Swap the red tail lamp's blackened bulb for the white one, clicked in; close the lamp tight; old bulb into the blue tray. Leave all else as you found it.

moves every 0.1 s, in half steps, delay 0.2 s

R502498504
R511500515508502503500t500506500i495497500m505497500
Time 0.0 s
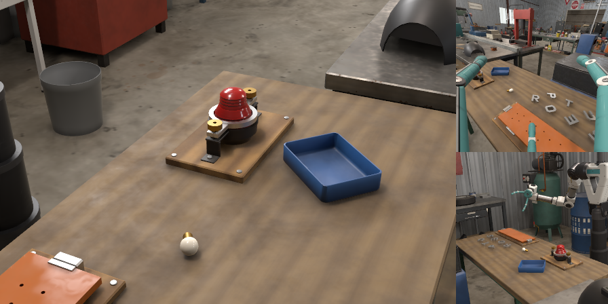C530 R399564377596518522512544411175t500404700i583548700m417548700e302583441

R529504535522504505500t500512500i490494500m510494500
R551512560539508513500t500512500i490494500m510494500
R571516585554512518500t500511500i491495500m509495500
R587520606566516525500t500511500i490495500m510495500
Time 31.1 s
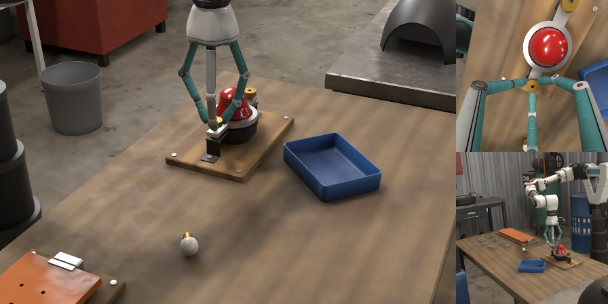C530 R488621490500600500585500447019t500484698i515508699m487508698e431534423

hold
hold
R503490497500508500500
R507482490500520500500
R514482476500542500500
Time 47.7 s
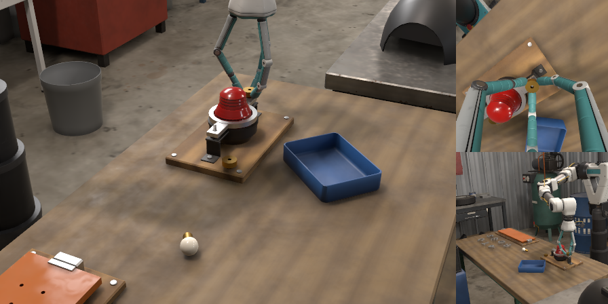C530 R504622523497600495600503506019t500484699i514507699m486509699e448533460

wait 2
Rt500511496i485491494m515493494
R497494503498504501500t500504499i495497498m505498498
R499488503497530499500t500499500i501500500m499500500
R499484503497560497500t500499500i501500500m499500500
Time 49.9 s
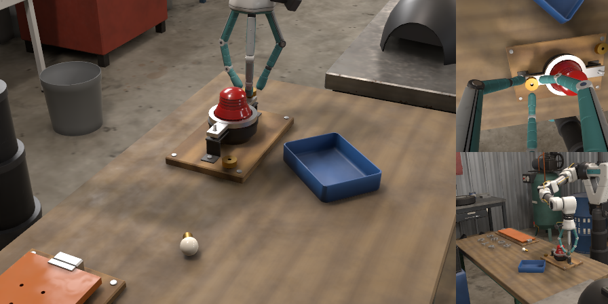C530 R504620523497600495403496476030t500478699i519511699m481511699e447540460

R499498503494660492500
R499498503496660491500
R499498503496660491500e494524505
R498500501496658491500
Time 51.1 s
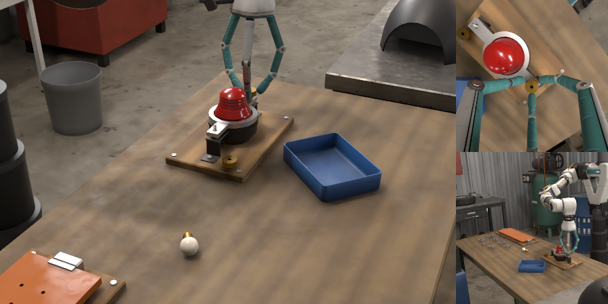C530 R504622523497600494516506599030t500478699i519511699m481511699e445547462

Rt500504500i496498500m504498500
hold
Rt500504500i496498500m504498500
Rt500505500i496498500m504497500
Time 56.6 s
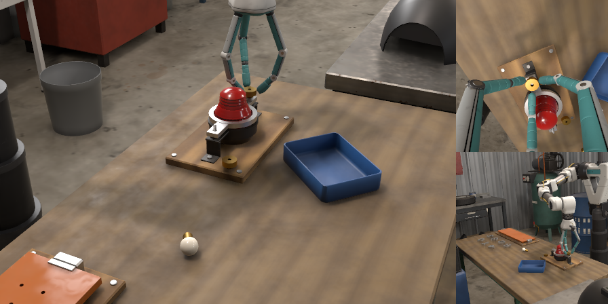C530 R504620523498600497489497401030t500479699i518511699m481511699e447536458

R497498503498662495500
R497500503498662496500e494522501
R499500503498662496500
R499498503500660496500
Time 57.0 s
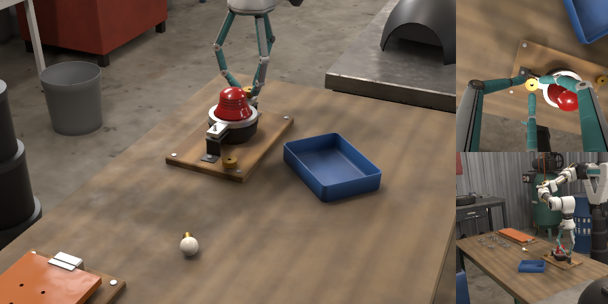C530 R504620523499600498423498437030t500479700i519511700m481511699e446539457

R499498503498660496500
R499498503498660496500
R499498503498660496500
R499498503501660497500
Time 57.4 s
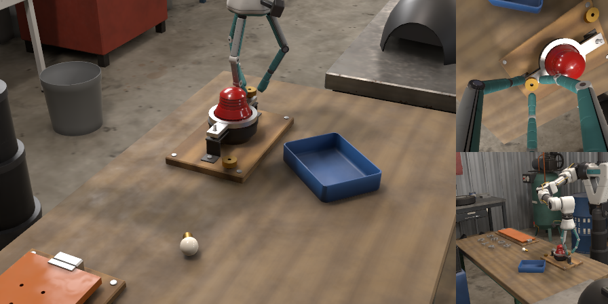C530 R504620523499600499402499520030t500479700i519511700m481511699e445542457

R498498501501662497500e492526501
R498500501501658497500
R498506501500642500500
R499512503500618500500
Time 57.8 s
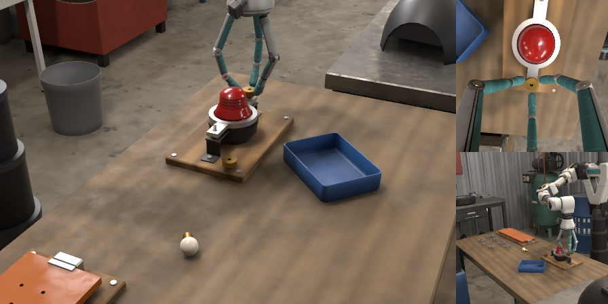C530 R504620523500600500463500593030t500479700i519511700m481511699e444545457

R499510503500578500500
hold
hold
hold
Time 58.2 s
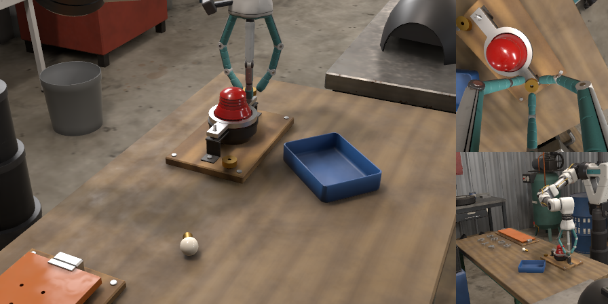C530 R504622523500600500514500599030t500479700i519511700m481511699e443548458

hold
hold
Rt500505500i495497500m504498500
hold
Rt500505500i495497500m504498500
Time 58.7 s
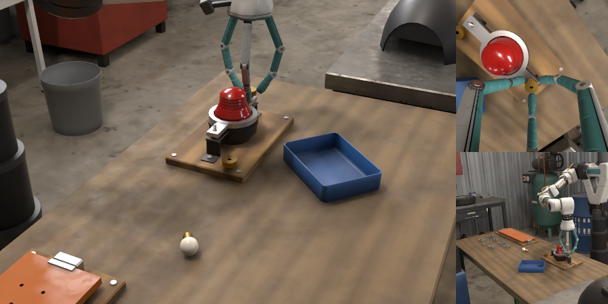C530 R504622523500600500516500599030t500479700i518511700m481511699e443549458

Rt500500499i499500500m504498500
Rt500504499i495497498m504497499
Rt500510497i487492495m511493496
Rt500513496i484491494m514491494
Ri485491494
R499498503500480500500
R499498503500444500500
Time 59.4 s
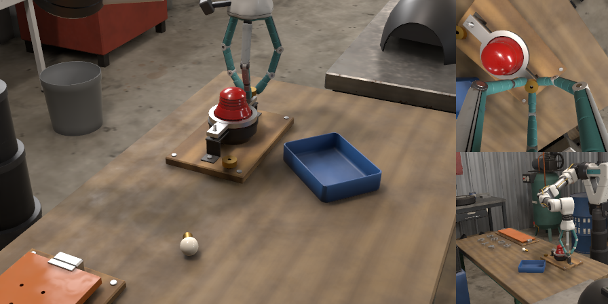C530 R504622523500600500516500599019t500484699i513508699m486509699e443549457

R499496503500404500500
R499496503500374500500
R499496503500356500500i487490495
R499498503500348500500
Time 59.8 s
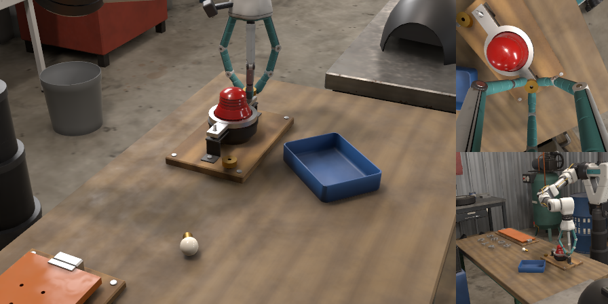C530 R504622523500600500474500597019t500484699i513509699m486508699e444547457

R499496503502344499500
R499498503502342499500
R499496503502342499500
R500496504500342500500i487489494m513492495
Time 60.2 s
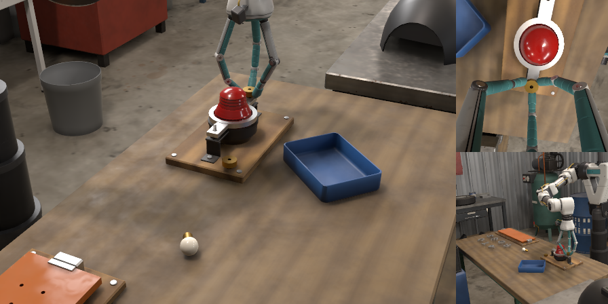C530 R504622522500600500411500545019t500484699i513508699m486508699e445543456

R500498504500342500500t500512496i486488493m514492494
R500496504500342500500e503490501
R499496503502342499500t500513496i484488493m514491494
R499496503502344499500t500514495i482487492m516489493
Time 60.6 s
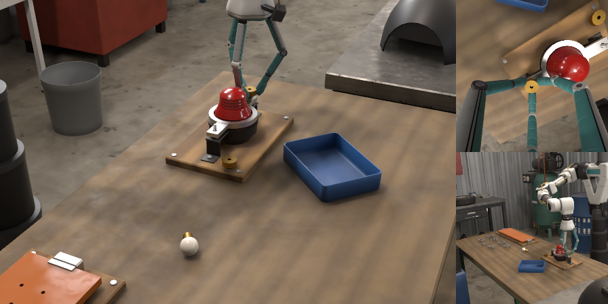C530 R504622522499600500404500471019t500484699i514508699m487509699e446540456

R499496503500344500500t500516495i480486491m518488492
R500496504500344500500
R498496505500342500500
R497496503500342500500i480485491m518487492
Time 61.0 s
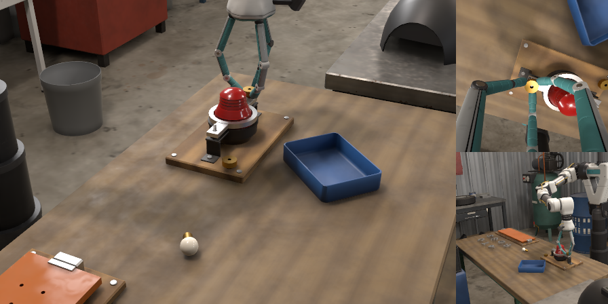C530 R504622522500600500459500409019t500484699i513508699m487509699e446538456

R499496503502342499500
R499496503500342500500
R499496503500342500500
R499496503500342500500
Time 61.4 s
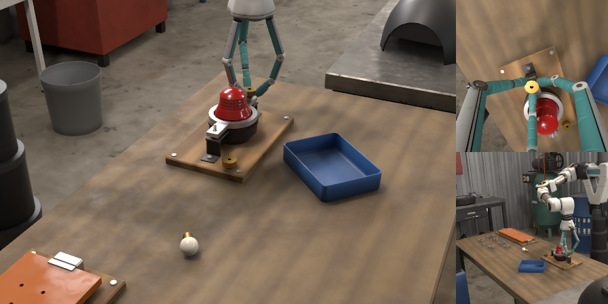C530 R504622522500600500553500415019t500484699i513508699m486509699e447536456

R497494503500368500500
R498494501500416500500
R498492501500458500500
R498490501
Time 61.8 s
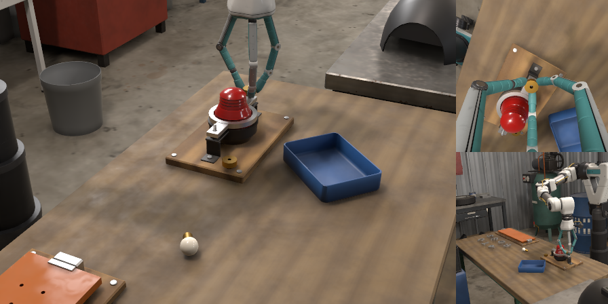C530 R504621523500600500596500473019t500484699i513508699m486509699e447534456

R499488503
hold
hold
hold
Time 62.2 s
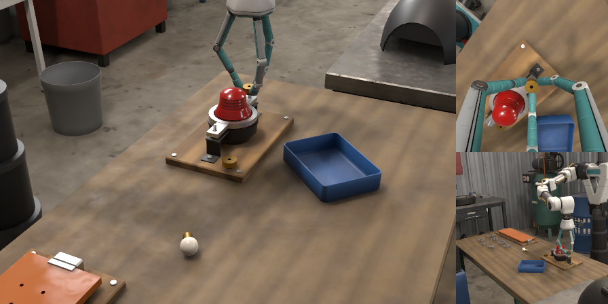C530 R504620523500600500598500480019t500484699i513508699m486509699e447533455

hold
R503490503500506500500
R512484503500514500500
R527484506500530500500
R541490508500544500500
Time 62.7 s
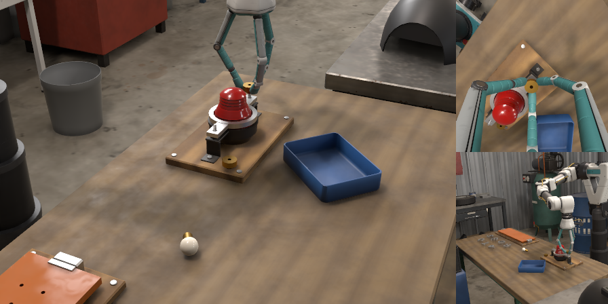C530 R505619523500600500597500477019t500484699i513508699m486509699e447533456

R551502512500558500500
R556514512500566500500
R544532511499566498500
R529548507499562498500
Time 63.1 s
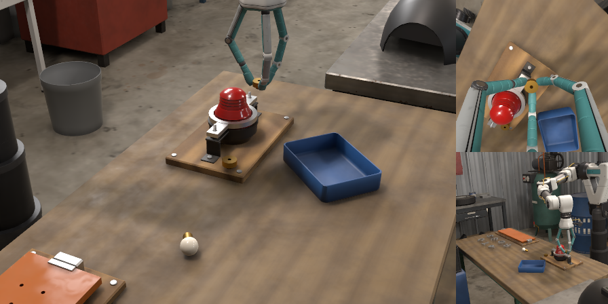C530 R512619524499600500587501451019t500484699i513508699m486509699e449533463

R515560504499554498500i481485491m518487492
R505562502499546498500
R501552502499532498500
R499542503500522500500
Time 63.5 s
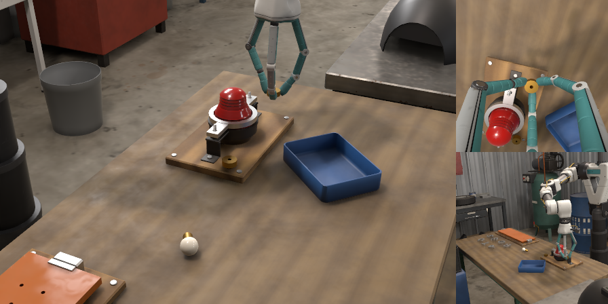C530 R516626524499600500570501428019t500484699i513507699m486509699e449537469

R499530503
R498522501
R498514501499502498500
R498506501
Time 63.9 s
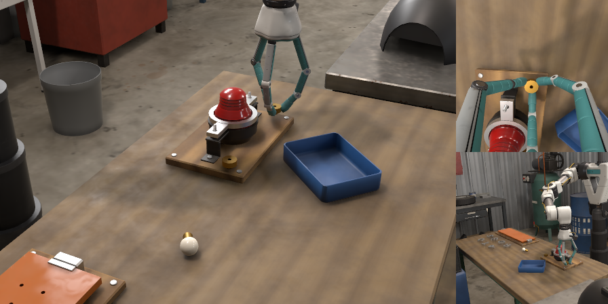C530 R517633524499600500560501420019t500484699i513507699m487509699e448541471

hold
Rm517486492
hold
hold
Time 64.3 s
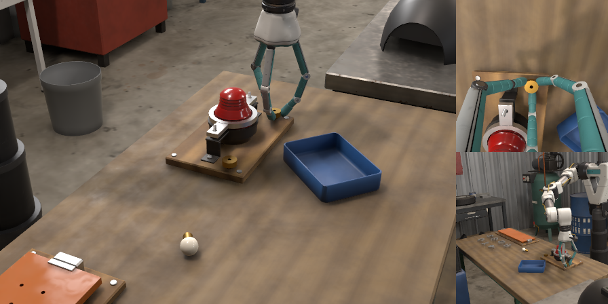C530 R517634524500600500560500420019t500484699i513507699m486508699e448541470

Rt500508497i491493496m509493496
Rt500501500i500500501m501500500
Rt500499500i501501500m499501500
Rt500499500i501501500m499501500
Rt500498500i501501500m498501500
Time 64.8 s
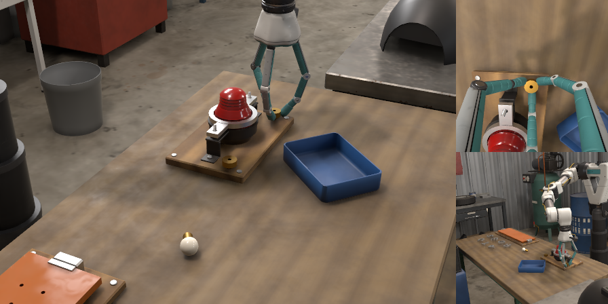C530 R517634524500600500560500420022t500482699i515509700m485510699e448541470

Rt500498500i502501500m498501500
Rt500492500i508504500m493504500
Rt500487500i513507500m488506500
Rt500486500i514508500m487507500
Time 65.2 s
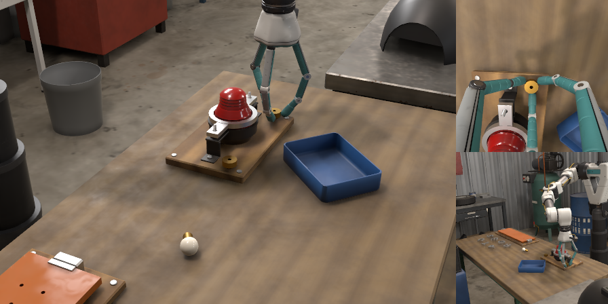C530 R517634524500600500560500420030t500478699i518510700m482511699e448541470

hold
Rt500496500
Ri501501500
R499490503
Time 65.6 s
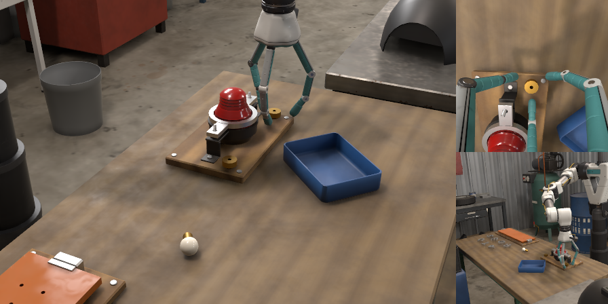C530 R517634524500600500560500420059t500464699i532518700m469518699e448541470

R499476503
R498458501500508500500
R496440500500522500500
R489422494501542502500
R478402486501562502500
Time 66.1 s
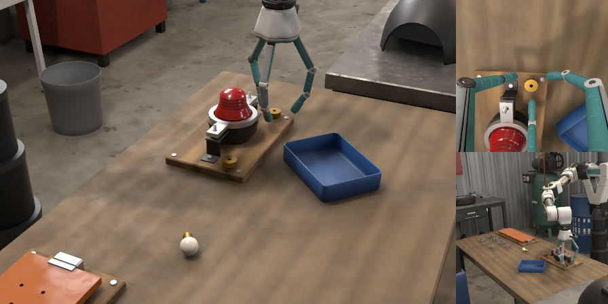C530 R517631524500600500558500419059t500464699i532518700m469518699e449538469

R463396471500578500500e497462429
R444398453500588500500
R428420438500592500500
R416446426501592502500
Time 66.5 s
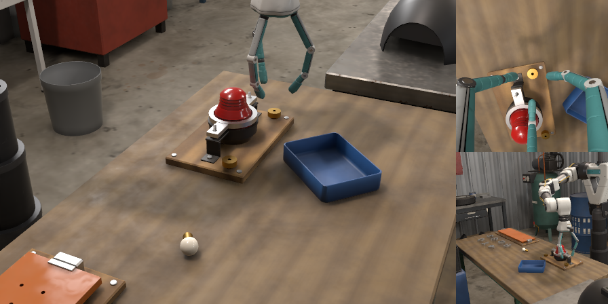C530 R513616521500600500528500404059t500464699i532518700m469518699e448532458

R418482429499584503500
R431512443499570503500
R453532464499552503500
R473538484
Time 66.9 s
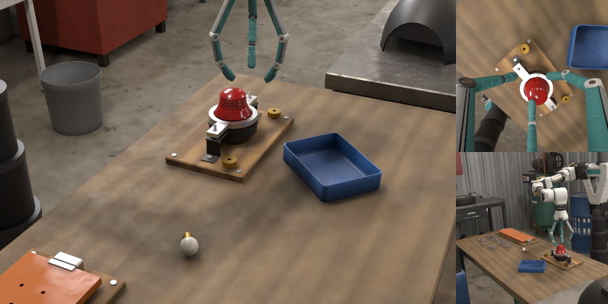C530 R501608510501600501480501402059t500464699i532518700m469518699e442531440

R489538494
R496536500
R498528501
R499518503
